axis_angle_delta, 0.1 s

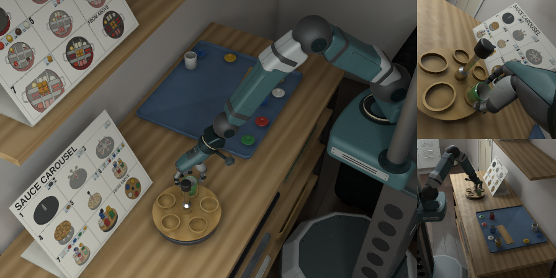R 435 470 94, 0 0 -100, 64 77 0, 35, tips 15 13 124, 15 80 126, 7 44 64. Base. Camera -294 1330 1473, 42 -55 -73, -79 -61 0

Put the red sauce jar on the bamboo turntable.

position: 0.4 -1.5 2.6; rotation: -0.01 0.00 -1.00 1.0; gripper: 5.0; thumb: 0.0 -1.1 0.0; index: 0.0 1.1 0.0; middle: 0.0 -0.1 0.6
base: 0.0 0.0 0.0
